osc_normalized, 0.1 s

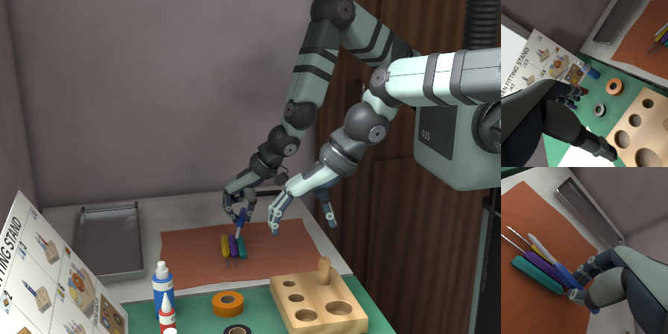R 524 -114 65, 1 -2 -100, 96 -28 1, 12, tips 12 22 105, 20 47 105, 5 47 106, -8 34 51. L 468 194 186, 0 1 -100, -99 17 0, 81, tips 13 10 103, 18 -89 104, 3 -89 105, -11 -90 102. Base. Camera 740 1089 639, -19 -92 -35, -98 21 -2

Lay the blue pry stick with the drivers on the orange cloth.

[0.029, 0.052, -0.042, 0.001, 0.005, 0.066, 1.00, 0.000, 0.000, 0.000, 0.000, 0.000, 0.000, 0.000, 0.000, 0.000, 0.000, 0.000, 0.000, 0.000, 0.000, 0.000, 0.000, 0.000, 0.000, -1.00, 0.000, 0.000, 0.000, 0.000, 0.000, 0.000, 0.000, 0.000, 0.000, 0.000, 0.000, 0.000, 0.000, 0.000, 0.000]
